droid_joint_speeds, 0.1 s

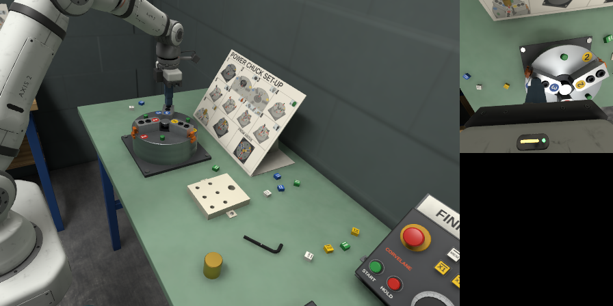R joints -27 35 84 0 61 34, 598 274 1002, 1 0 -100, -13 -99 0, 0. Torso joints 493. Base. Camera 146 -556 1474, 55 60 -58, 79 -61 12

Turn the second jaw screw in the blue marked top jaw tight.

[0.00, 0.00, 0.01, 0.01, -0.01, -2.12, 1.00, 0.000, 0.000, 0.000, 0.00]
